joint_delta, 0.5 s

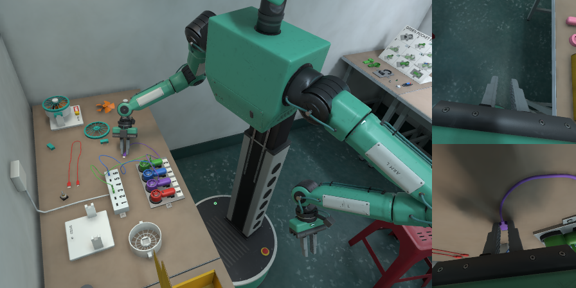R joints -26 29 17 85 74 -60 -85, 327 -484 16, 37 43 -82, -76 66 0, 14. L joints -12 79 -65 140 -3 -90 -29, 166 438 193, 20 51 -84, 93 -37 -1, 22. Torso joints 846. Base. Camera 795 531 1126, -54 -49 -69, -73 67 9

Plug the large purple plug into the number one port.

R473551485602432446564486 L500500500499500501500500 B500500500
